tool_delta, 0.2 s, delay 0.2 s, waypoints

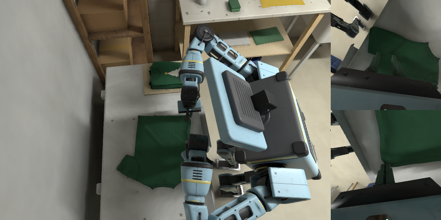R 98 1057 540, 7 100 1, -100 7 -4, 3. L 101 1016 294, 0 100 1, -86 0 -51, 31. Base. Camera 1940, -2 88 48, 100 3 0

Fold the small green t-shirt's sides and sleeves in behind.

R500500500500499500501 L515477510500500530503 B500500500
